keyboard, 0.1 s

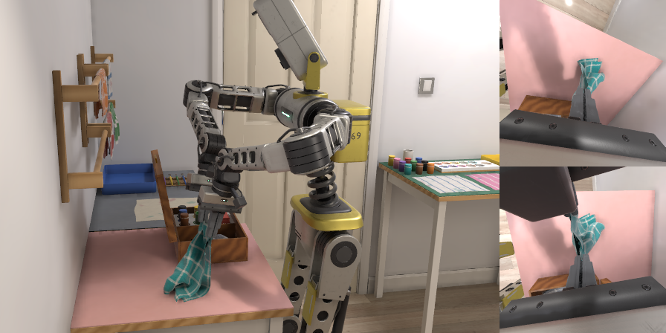R -122 529 1444, -12 96 -26, -92 -20 -33, 2. L -91 536 1357, -25 97 9, -92 -21 -33, 2. Base. Camera 716, 0 25 97, 100 -2 0

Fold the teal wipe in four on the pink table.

R> d6 f6 w3 z3 L> d6 f6 w3 x2
